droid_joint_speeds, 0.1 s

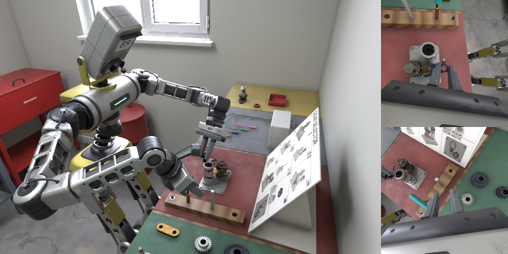R joints 74 58 -61 102 -92 72 -7, 521 -213 150, 38 42 -82, 74 -67 0, 26. L joints 65 30 -59 93 -86 84 -46, 449 29 88, -12 -56 -82, -98 22 0, 17. Torso joints 410. Camera 744 -725 680, -36 79 -50, 91 40 -3

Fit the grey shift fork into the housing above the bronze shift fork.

[0.00, 0.00, 0.00, 0.01, 0.00, 0.00, 0.01, 0.77, 0.04, -0.10, -0.02, -0.22, -0.01, 0.01, -0.12, 1.00, 0.000]
